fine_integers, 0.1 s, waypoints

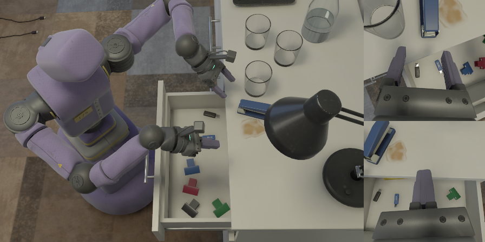R 480 179 269, 52 70 -49, 81 -58 5, 0. L 358 345 233, 64 25 -72, 37 -93 0, 52. Camera 769 -104 1218, -38 25 -89, 66 75 -7
47974,17870,26871,-21085,-11285,-12752,0,35829,34505,23346,-27422,-5313,-11060,5200

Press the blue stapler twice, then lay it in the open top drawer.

50132,19694,25671,-21751,-10576,-12299,39,38542,34239,21946,-27149,-6964,-9816,5200
